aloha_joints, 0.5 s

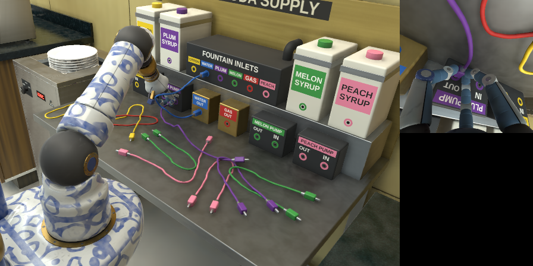R joints -22 57 28 67 -61 43 -19, 668 363 53, 53 5 -85, -3 100 4, 7, tips 0 -25 145, 3 2 146, -6 2 149. Torso joints 476. Base. Camera -226 -591 648, 66 57 -49, 67 -74 4
[-0.376, 1.003, 0.491, 1.169, -1.057, 0.751, -0.326, 0.05, 0.000, -0.025, 0.145, 0.003, 0.002, 0.146, -0.006, 0.002, 0.149, 0.476, 0.000, 0.000, 0.000]

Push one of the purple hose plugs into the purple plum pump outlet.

[-0.369, 1.063, 0.507, 1.051, -1.033, 0.781, -0.410, 0.23, 0.000, 0.002, 0.131, -0.030, -0.017, 0.114, 0.032, -0.019, 0.111, 0.476, 0.000, 0.000, 0.001]
